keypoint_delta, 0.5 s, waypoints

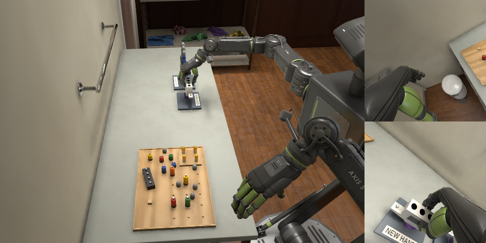R 22 836 1398, -2 100 -2, -100 -2 -8, 24, tips 14 27 124, 23 66 125, 5 65 125, -11 42 56, -22 42 51. L 175 613 489, 0 100 0, 96 0 28, 96, tips 15 12 123, 21 -106 124, 4 -106 125, -13 -107 122, -28 -104 102. Base. Camera 949, -1 61 79, 100 1 0

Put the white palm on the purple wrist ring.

R501516501489499500518500502t505533487i498483494m500484494r500501500l501500500 L499500501500500499500500499 B500500500
